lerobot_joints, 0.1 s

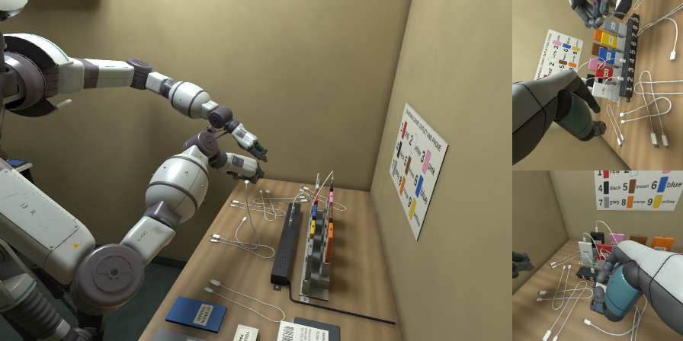R joints 59 20 -63 108 15 -76 99, 682 156 217, 17 55 -82, 96 -29 0, 2, tips 24 41 133, 27 72 136, 9 56 79. L joints 87 71 -96 99 72 -11 -37, 759 390 203, 63 15 -76, -42 89 -17, 10, tips 21 -37 153, 23 -80 155, 9 -54 93. Torso joints 542. Base. Camera 611 -797 718, 9 89 -44, 100 -10 2
{"right_j1.pos": 58.9, "right_j2.pos": 19.8, "right_j3.pos": -62.6, "right_j4.pos": 108.3, "right_j5.pos": 14.6, "right_j6.pos": -76.1, "right_j7.pos": 98.6, "right_grip.pos": 2, "right_thumb_x.pos": 23.9, "right_thumb_y.pos": 41.4, "right_thumb_z.pos": 132.9, "right_index_x.pos": 26.8, "right_index_y.pos": 72.2, "right_index_z.pos": 135.8, "right_middle_x.pos": 8.9, "right_middle_y.pos": 55.7, "right_middle_z.pos": 79.3, "left_j1.pos": 87.3, "left_j2.pos": 70.5, "left_j3.pos": -96.2, "left_j4.pos": 99.4, "left_j5.pos": 72.4, "left_j6.pos": -11.0, "left_j7.pos": -36.8, "left_grip.pos": 8, "left_thumb_x.pos": 21.5, "left_thumb_y.pos": -36.9, "left_thumb_z.pos": 153.3, "left_index_x.pos": 23.4, "left_index_y.pos": -80.0, "left_index_z.pos": 154.9, "left_middle_x.pos": 8.8, "left_middle_y.pos": -54.2, "left_middle_z.pos": 93.1, "t1.pos": 542.1, "forward.pos": 0.0, "left.pos": 0.0, "turn_left.pos": 0.0}

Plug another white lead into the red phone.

{"right_j1.pos": 54.1, "right_j2.pos": 24.2, "right_j3.pos": -57.0, "right_j4.pos": 114.5, "right_j5.pos": 13.7, "right_j6.pos": -65.3, "right_j7.pos": 103.9, "right_grip.pos": 0, "right_thumb_x.pos": 24.8, "right_thumb_y.pos": 47.8, "right_thumb_z.pos": 130.7, "right_index_x.pos": 27.8, "right_index_y.pos": 65.0, "right_index_z.pos": 132.2, "right_middle_x.pos": 8.9, "right_middle_y.pos": 55.8, "right_middle_z.pos": 79.3, "left_j1.pos": 87.3, "left_j2.pos": 70.6, "left_j3.pos": -96.1, "left_j4.pos": 99.5, "left_j5.pos": 72.2, "left_j6.pos": -11.1, "left_j7.pos": -36.7, "left_grip.pos": 8, "left_thumb_x.pos": 20.7, "left_thumb_y.pos": -36.6, "left_thumb_z.pos": 152.9, "left_index_x.pos": 23.0, "left_index_y.pos": -80.0, "left_index_z.pos": 154.7, "left_middle_x.pos": 8.8, "left_middle_y.pos": -54.3, "left_middle_z.pos": 93.3, "t1.pos": 541.5, "forward.pos": 0.0, "left.pos": -0.1, "turn_left.pos": 0.0}
